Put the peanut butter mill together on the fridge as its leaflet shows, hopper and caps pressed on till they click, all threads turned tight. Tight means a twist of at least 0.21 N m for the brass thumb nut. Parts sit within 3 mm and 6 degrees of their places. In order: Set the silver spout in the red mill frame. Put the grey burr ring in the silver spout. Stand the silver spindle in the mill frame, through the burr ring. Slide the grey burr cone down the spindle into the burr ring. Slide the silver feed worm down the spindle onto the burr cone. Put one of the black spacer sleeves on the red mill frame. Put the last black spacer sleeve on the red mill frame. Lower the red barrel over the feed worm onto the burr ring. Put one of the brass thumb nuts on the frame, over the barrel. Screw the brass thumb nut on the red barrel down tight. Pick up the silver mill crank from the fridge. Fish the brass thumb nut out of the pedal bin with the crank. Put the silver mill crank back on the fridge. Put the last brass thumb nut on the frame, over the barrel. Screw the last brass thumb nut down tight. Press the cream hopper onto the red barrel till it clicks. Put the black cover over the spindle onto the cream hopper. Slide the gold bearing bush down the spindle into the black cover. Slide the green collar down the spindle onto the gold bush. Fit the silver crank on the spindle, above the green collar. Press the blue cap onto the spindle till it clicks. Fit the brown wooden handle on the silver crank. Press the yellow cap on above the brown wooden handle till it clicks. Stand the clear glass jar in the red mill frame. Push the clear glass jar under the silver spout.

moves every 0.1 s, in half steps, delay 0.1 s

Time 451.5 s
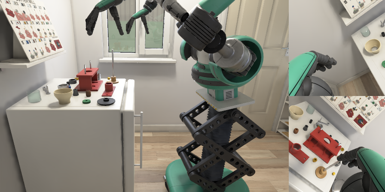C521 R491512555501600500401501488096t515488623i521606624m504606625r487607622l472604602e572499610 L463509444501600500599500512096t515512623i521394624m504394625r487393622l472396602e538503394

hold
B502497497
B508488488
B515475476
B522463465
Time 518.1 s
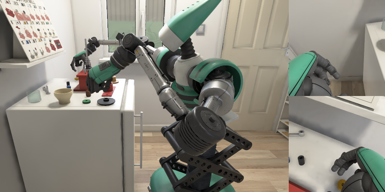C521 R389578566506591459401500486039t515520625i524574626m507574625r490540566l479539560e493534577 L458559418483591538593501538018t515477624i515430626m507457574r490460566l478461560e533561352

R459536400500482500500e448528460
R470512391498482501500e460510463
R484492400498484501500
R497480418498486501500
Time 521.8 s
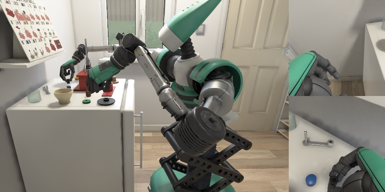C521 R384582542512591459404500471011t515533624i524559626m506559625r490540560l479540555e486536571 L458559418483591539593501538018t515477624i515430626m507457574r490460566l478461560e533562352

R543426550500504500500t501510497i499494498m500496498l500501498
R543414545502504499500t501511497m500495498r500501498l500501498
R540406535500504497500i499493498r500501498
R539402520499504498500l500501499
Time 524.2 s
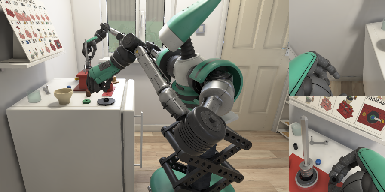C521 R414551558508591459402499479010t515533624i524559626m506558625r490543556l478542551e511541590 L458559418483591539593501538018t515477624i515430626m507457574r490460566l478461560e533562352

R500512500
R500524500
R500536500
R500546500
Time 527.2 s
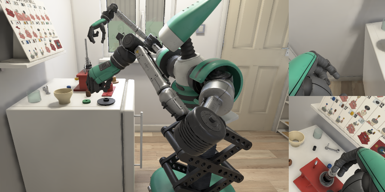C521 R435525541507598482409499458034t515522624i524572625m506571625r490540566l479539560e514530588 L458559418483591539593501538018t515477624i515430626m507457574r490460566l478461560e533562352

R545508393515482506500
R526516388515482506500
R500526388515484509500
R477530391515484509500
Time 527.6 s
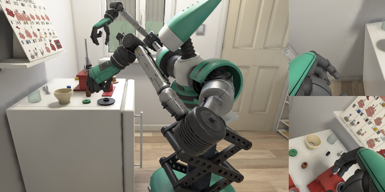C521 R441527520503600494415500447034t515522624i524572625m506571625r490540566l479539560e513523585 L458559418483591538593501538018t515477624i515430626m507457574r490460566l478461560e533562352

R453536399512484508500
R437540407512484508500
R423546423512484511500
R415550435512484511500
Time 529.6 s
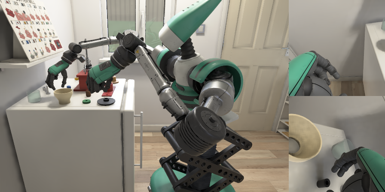C521 R387581494485598514432500427034t515522624i524572625m506571625r490540566l479539560e479523552 L458559418483591539593501538018t515477624i515430626m507457574r490460566l478461560e533562352

R500528503t500505499i500497499m500498499r500500499l500500499
R500538503t500502500i500498500m500498500r500500501l500501500
R500536500t500502500i500499500m500499500r501500500l500500499
R500524500t500505499i500498500m500498500r500500499l500500499
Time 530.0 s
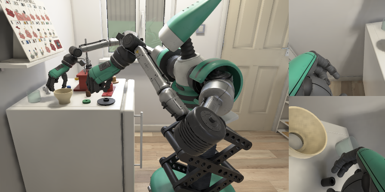C521 R387587494485598514432500427030t515525624i524570625m506569625r490540566l479539559e478525552 L458559418483591539593501538018t515477624i515430626m507457574r490460566l478461560e533562352

Rt500499500i500501500m501500500r500500499l500499500
Rt500504500i500498500m500498500
Rt500497501i500500501m500500501r500500501l500500501
Ri500499500
Rt500502500i500496500m500496500
Rt500504500i500494500m500494500
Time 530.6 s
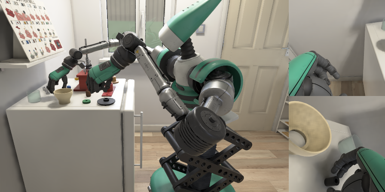C521 R387588494485598514432500427028t515526624i524569625m506569626r490540566l478539560e478525552 L458559418483591539593501538018t515477624i515430626m507457574r490460566l478461560e533562352

Rt500505500
Rt500504500i500495500m500495500
Rt500504500i500494500m500494500
Rt500504500i500494500m500494500
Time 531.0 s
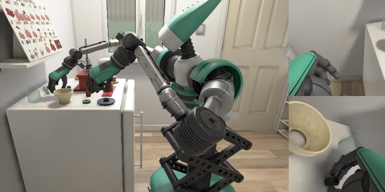C521 R387588494485598514432500427014t515531624i524561626m506561626r490540566l478539560e478525552 L458559418483591539593501538018t515477624i515430626m507457574r490460566l478461560e533562352

Rt500504500i500494500m500494500
Rt500501499i500498499m500499499
Rt500506498i499497498m500498498r500500499l501500499
Rt501510497i499496498m500497498r500500497l501500497
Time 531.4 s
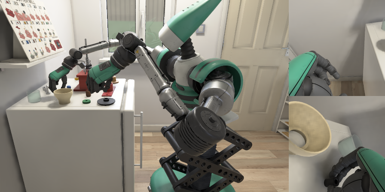C521 R387588494485598514432500427011t515531625i524558626m506558626r490540566l478539560e478525552 L458559418483591539593501538018t515477624i515430626m507457574r490460566l478461560e533562352

Rt501513496i499495498m500495498
Rr500500497
R503486500t502511497i499494498r500500497l501500497
R504464502t502510497
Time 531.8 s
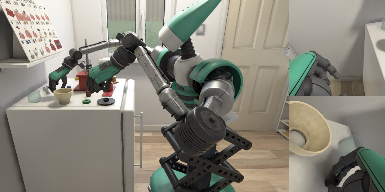C521 R387588494485598514432500427009t515534624i524559625m506558625r490540563l479539557e478525553 L458559418483591539593501538018t515477624i515430626m507457574r490460566l478461560e533562352

R516438510500502500500r500500497
R534422527500504500500r500500497l500500498
R552416543500504500500
R562418556500506500500
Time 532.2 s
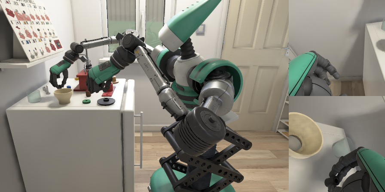C521 R393574499485598514430500428009t515534624i524559625m506558625r491540559l479539553e484520559 L458559418483591539593501538018t515477624i515430626m507457574r490460566l478461560e533562352

R563416560r500501498l500501498
R557412562502506499500
R551412564500506497500
R553420567500506497500r499501499l500501499
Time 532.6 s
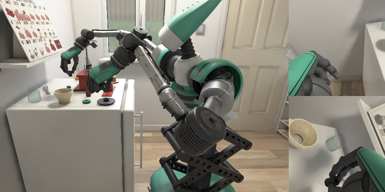C521 R403559509485598515428500431009t515534624i524559625m506558625r491540557l479540552e496517570 L458559418483591539593501538018t515477624i515430626m507457574r490460566l478461560e533562352

R554436565500504497500
R553458557502504499500
R542478540r500502499l500501500
R523492520
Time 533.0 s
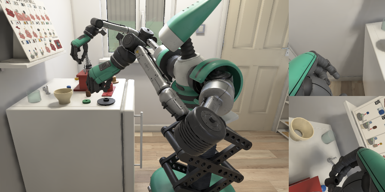C521 R413548521486598515426500433009t515534624i524559625m506558625r490541557l478541551e504521579 L458559418483591539593501538018t515477624i515430626m507457574r490460566l478461560e533562352

hold
hold
hold
R506508501496500498500
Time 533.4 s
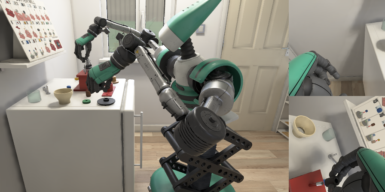C521 R415547522486598515426500433009t515534624i524559625m506558625r490543556l478542551e504521579 L458559418483591539593501538018t515477624i515430626m507457574r490460566l478461560e533562352

R511516501490500497500
R510516503490500497500
R501510502
R496508501
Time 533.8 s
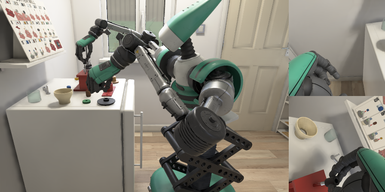C521 R416550522488599511426498433009t515534624i524559625m506558625r490543556l478542551e505524582 L458559419483591539593501538018t515477624i515430626m507457574r490460566l478461560e533562352

R493508501
R496508501
R498512501
R500526500
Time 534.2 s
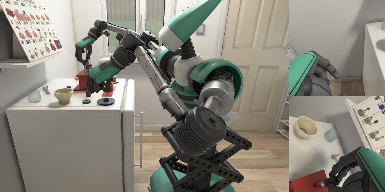C521 R415552522488599511426498433009t515534624i524558625m506558625r490543556l478542551e505524581 L458559418483591539593501538018t515477624i515430626m507457574r490460566l478461560e533562352

R500538500
R500546500
R500550503
R498542501
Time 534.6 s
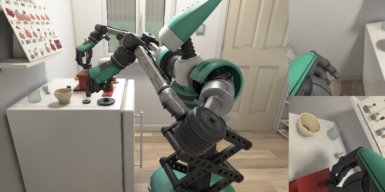C521 R416559522488599511426498433009t516534624i524558625m506557625r490543556l478542551e505528583 L458559418483591539593501538018t515477624i515430626m507457574r490460566l478461560e533562352

R500532500
hold
R500506500
hold
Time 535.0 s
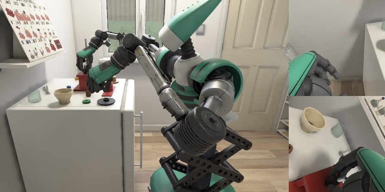C521 R416564522488599511426498433009t516534624i524558625m506557625r490543556l478542551e506530584 L458559418483591539593501538018t515477624i515430626m507457574r490460566l478461560e533562352

R498504501
hold
Rt500505499i499497499m500498499
Rt499500500i500499500m500500501
Rt500499500i500501500m500501500
Rt500499500i500502500m500502500
Rt500498500i500503500m500503500
Rt500498500i500503500m500503500
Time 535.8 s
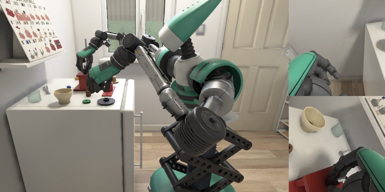C521 R416565523488599511426498433013t516531624i524561625m506559625r490543556l478542551e505530584 L458559418483591539593501538018t515477624i515430626m507457574r490460566l478461560e533562352

Rt500491500i500510500m500511500r500499504l500499503
Rt500486500i500514500m500515500
R502488499t500482500i499517500m500519500r500498507l501498506
R502470499t500483500i499516500m500518500l500499503
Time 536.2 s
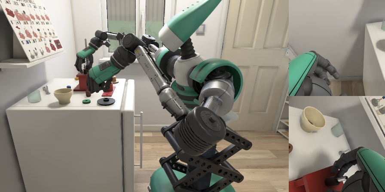C521 R416565523488599511426498433040t515518624i524574626m506573625r490541560l478540554e505530584 L458559418483591539593501538018t515477624i515430626m507457574r490460566l478461560e533562352

R505462493497502500500t500490500r500500503l500500503
R510470484495504497500i500506500r500500502l500500502
R524486469490508490500r500500502
R538494452486512486500
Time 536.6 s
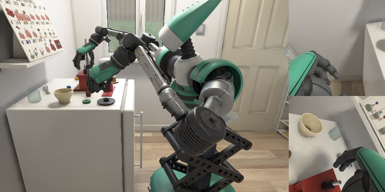C521 R419559518492600506423498436062t515508624i524585626m506585625r490541565l478540558e505527583 L458559418483591539593501538018t515477624i515430626m507457574r490460566l478461560e533562352

R556500438481516482500r500500502l501500501e501500502
R568502431478518482500
R577506439475520481500
R583508457475518481500r500499500l500499501
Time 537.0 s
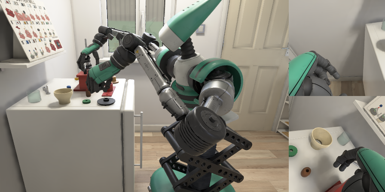C521 R431559506503600493416499445062t515508624i524585626m506585625r490541566l479540559e507527584 L458559418483591539593501538018t515477624i515430626m507457574r490460566l478461560e533561352

R581514487475518484500
R571520518478516485500
R554534546476516486500
R541550565476516486500
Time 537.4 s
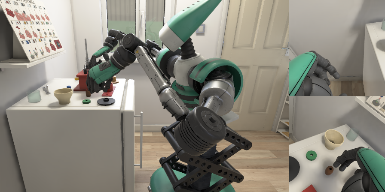C521 R446563507511596476410499456062t515508624i524585626m506585625r490540566l479539560e513546591 L458559418483591539593501538018t515477624i515430626m507457574r490460566l478461560e533561352

R529562566476516486500
R518562552480514488500
R509548531487510493500
R503526513
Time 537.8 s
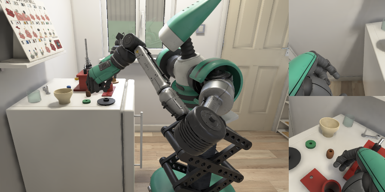C521 R450574516514591460406500465062t515508624i524585626m506585625r490540566l479539560e522575590 L458559419483591539593501538018t515477624i515430626m507457574r490460566l478461560e533561352

R501508504
R501502502502500499500
hold
hold
R499514498t500502500i500498500m500497500
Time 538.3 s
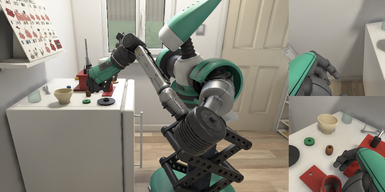C521 R450575516515591460406500466062t515508624i524585626m506585625r490540566l479539560e522576590 L458559418483591539593501538018t515477624i515430626m507457574r490460566l478461560e533561352

R499530496500498500500t500504500m500498500e511508501
R500542497t500502500
R500540500t500504500i500499500m500499500
R500524500t499500500
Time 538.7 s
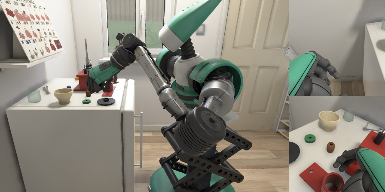C521 R450581516515591460406500465057t516511624i524583626m506583625r490540566l479539560e525579590 L458559418483591539593501538018t515477624i515430626m507457574r490460566l478461560e533562352

R500510500
R500500500
Rt500499500
hold
Rt500505500i500495500m500495500
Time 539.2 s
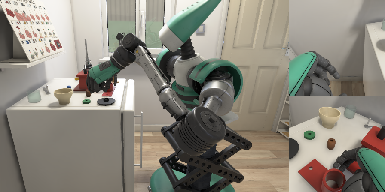C521 R450584516515591460406500465057t515511624i524583626m506583625r490540566l479539560e525580590 L458559418483591539593501538018t515477624i515430626m507457574r490460566l478461560e533562352

hold
Ri500495500m500495500
Rt500504500i500495500m500495500
Rt500504500i500495500m500495500
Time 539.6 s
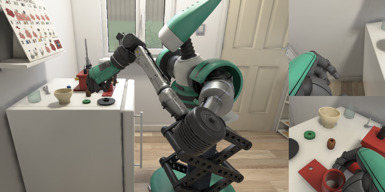C521 R450584516515591460406500465046t515516624i524577626m506577625r490540566l479539560e525580590 L458559418483591539593501538018t515477624i515430626m507457574r490460566l478461560e533562352

Rt500504500i500495500m500495500
Rt500504500i500494500m500499500
Rt500504499i500498499m500498499
Rt501513498i499495499m500494498r500501498l500501498
Rt502521495i499491498m500490497r500500497l501500497
R500488500t502521495i499490498l501501497
